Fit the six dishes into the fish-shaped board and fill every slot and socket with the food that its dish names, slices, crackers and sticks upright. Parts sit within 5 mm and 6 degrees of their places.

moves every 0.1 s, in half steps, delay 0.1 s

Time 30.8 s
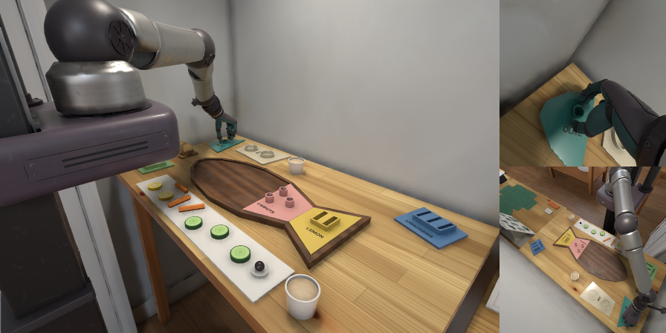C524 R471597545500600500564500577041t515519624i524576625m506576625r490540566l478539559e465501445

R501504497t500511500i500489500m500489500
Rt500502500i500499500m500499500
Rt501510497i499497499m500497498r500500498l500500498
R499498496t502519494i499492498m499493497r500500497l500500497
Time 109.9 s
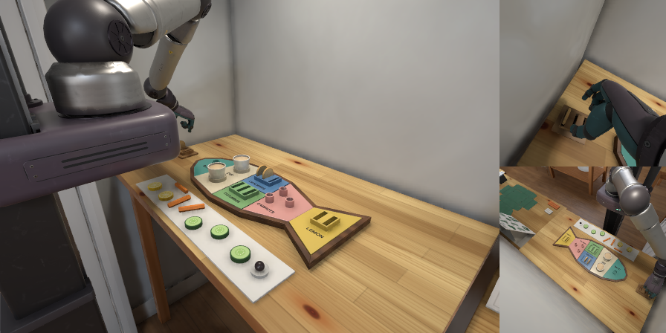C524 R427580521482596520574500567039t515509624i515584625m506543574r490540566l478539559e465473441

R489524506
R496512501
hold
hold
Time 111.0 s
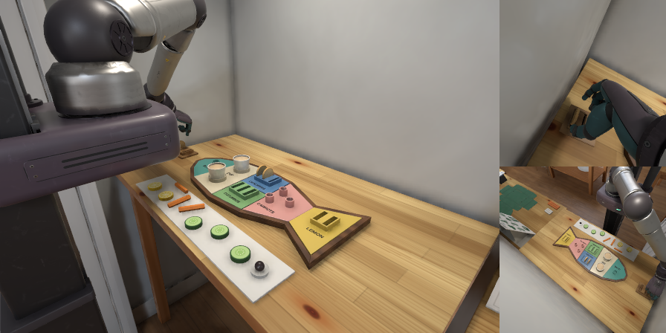C524 R425584523481596520574500567039t515509624i515584625m506543574r490540566l478539559e462477443

hold
R496514495
R494530494
R494542494
R496540495t500501500
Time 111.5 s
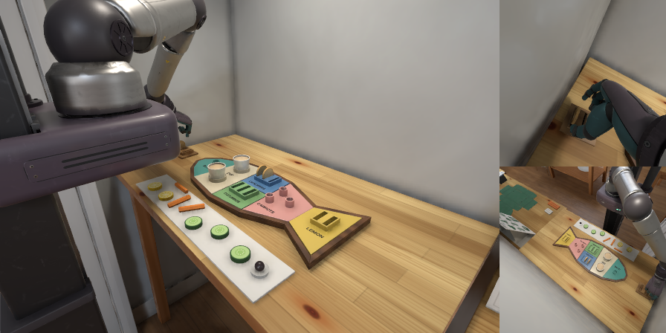C524 R424586523481596520574500567039t515509624i515584625m506543574r490540566l478539559e461479444

R499528496t500505500i500495500m500500499r500500499l501500499
R501518496m499500500r499500500l501500500
R501508497t500512500i500488500r500500501
R501504497t500511500i500488500m500500501r500500501
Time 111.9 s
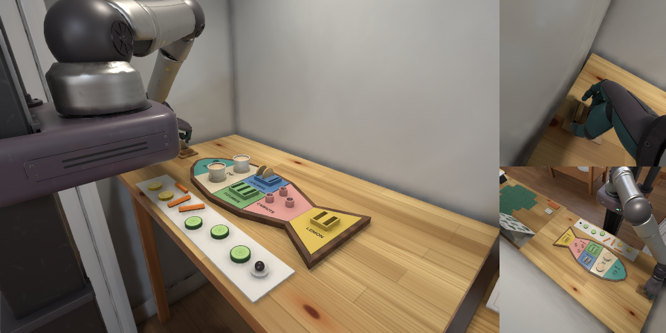C524 R424592523481596520574500567036t515512624i515582625m506543574r490540566l479539559e460483445

Rt500510500i500495500
Rt500498500i500498500
Rt500502500i501494499m500500499r500500498l500500499
Rt500504499i501490498m500500497r500500497l500500497
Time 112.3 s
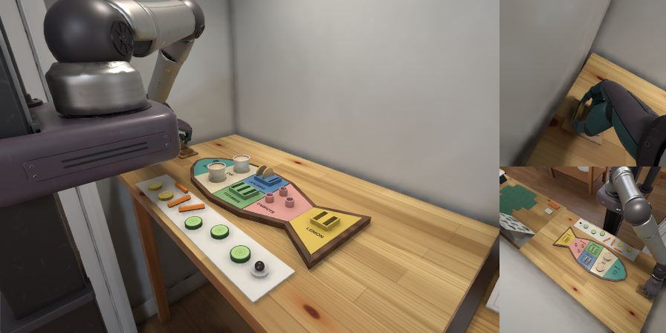C524 R424593523481596520574500567024t515520624i515574626m506543574r490540566l479539559e460483445

Rt500506499i500493499
Rt500509499i500492499m500500497r500500497l501500497
R499492496m500500497r500500497
R499484496m500500497r500500497l501501498
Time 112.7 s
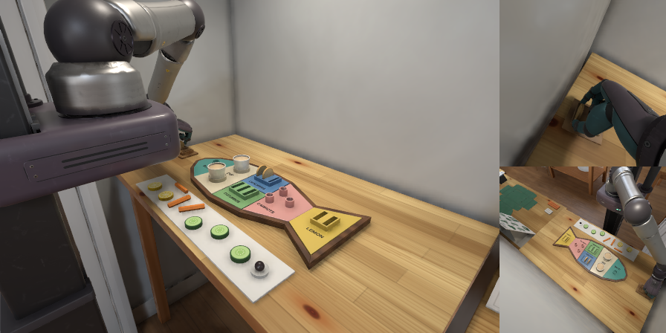C524 R424593523481596520574500567023t515519624i515571625m506543571r490540563l479539557e460483445

R499476498m500500497r500500497l500500498
R501466497
R501452497m500500497r500501497l500500498
R504434492
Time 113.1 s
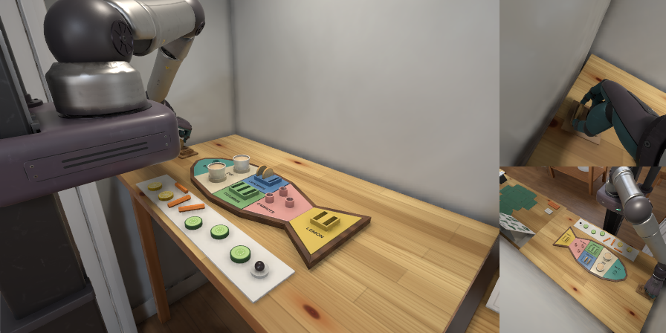C524 R424590523482596520574500567021t515521624i515570625m506543568r490540560l479540554e460481444

R522418477503502501500t501509498i501491498m500500497
R542414457503502503500m500501498r499501499l500501499e552424462
R568432435506502504500e572424451
R585456418506500506500e580436446
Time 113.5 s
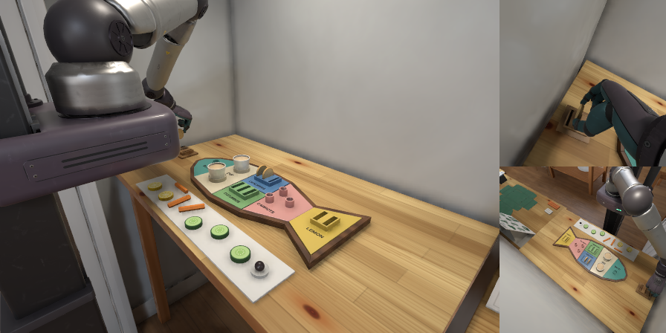C524 R427577520481596521574500567020t515522624i515569625m506544564r490541558l479540552e465470441

R595480409506500506500r500502499l500501499e582448443
R596492406506500506500e582460439
R596498406506500506500e583470436
R596500406506500506500e586478431
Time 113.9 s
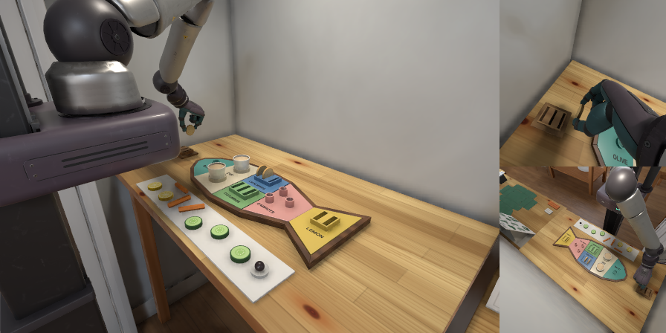C524 R443572506478594525575499566019t515522624i515569625m506544564r490543557l478542551e479460431

R598498405506502506500
R598500405507502508500
R596500406507500508500
R598500405506500506500
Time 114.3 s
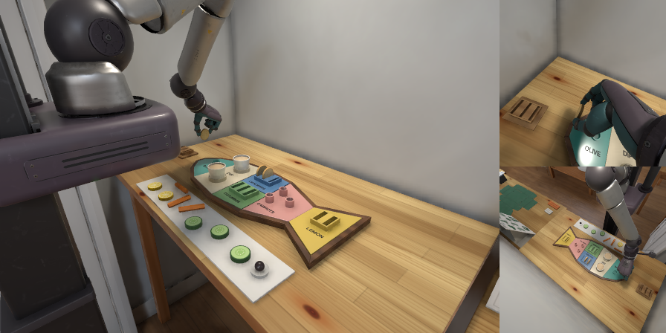C524 R460572490474592529575500566019t515522624i515569625m506544564r490543556l478542551e494456418

R596500406506500506500e585504389
R598500405508502505500
R596500406508502505500
R598498405508502505500
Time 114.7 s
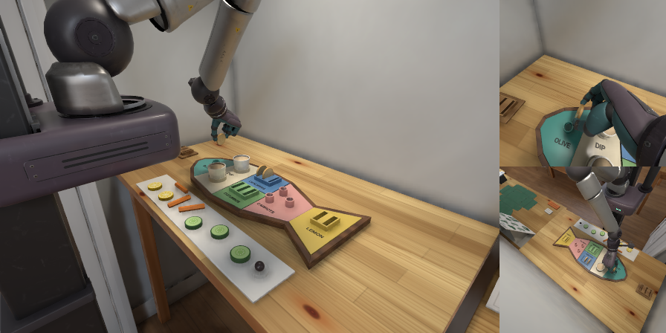C524 R477572474471590533575500566019t515522624i515569625m506544564r490543556l478542551e509457399

R596498406506500506500
R596500406507500508500
R597500408507500508500
R597502408508500505500
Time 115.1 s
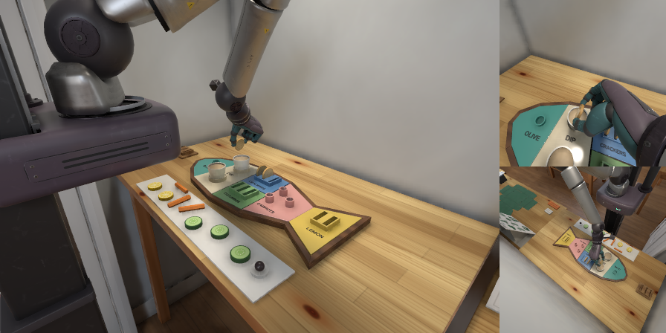C524 R493572458468587538576500565019t515522624i515569625m506544564r490543556l478542551e519458374

R597502408508502505500e509542325
R592506412506502506500
R577514425506502504500
R558522443505500502500
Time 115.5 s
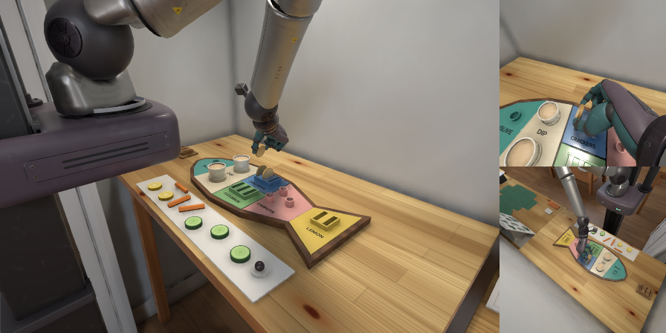C524 R510572443465584542576500565019t515522624i515569625m506544564r490543556l478542551e521465345

R538530463
R523536477503500501500
R512540487t499507499
R504542492
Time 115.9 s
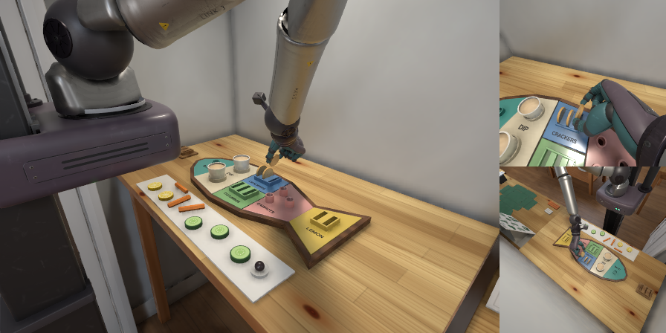C524 R519577435464582544576499565019t515522624i515569625m506544564r490543556l478542551e521474330

R501530497
hold
hold
hold
